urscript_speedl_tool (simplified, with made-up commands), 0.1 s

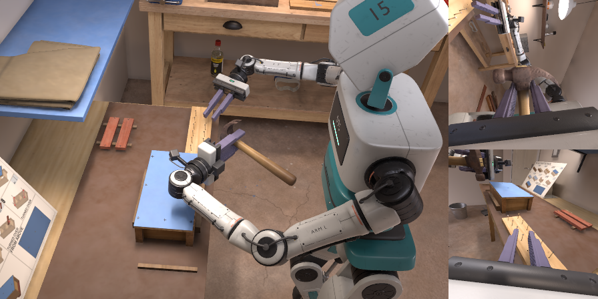R 17 1059 1375, -51 34 -79, -84 0 54, 24. L 103 939 1113, 63 0 78, 0 -100 0, 30. Base. Camera 1974, 4 66 75, 100 -6 0

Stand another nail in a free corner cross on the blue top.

right: speedl(in_tool([0.000, 0.000, 0.000, 0.00, 0.00, 0.00]), a=5)
right: rq_move(207)
left: speedl(in_tool([0.000, 0.000, 0.000, 0.00, 0.00, 0.00]), a=5)
left: rq_move(255)
set_base([0.000, 0.000, 0.00])
